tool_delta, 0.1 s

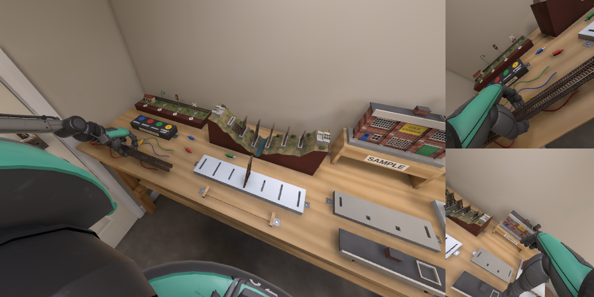R 435 169 145, 0 100 0, 41 0 91, 96, tips 15 -12 123, 21 106 124, 4 106 125, -13 107 122, -28 104 102. L -385 502 460, -1 100 -1, -41 -1 -91, 30, tips 15 -25 125, 23 -69 126, 7 -70 125, -10 -42 56, -22 -42 52. Base. Head 24 46. Camera 1437, -1 73 68, 100 1 0

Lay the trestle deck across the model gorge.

R500500500 L502500492501501500485t501490498i499507499m500505499r500500500l500500500 B500500500
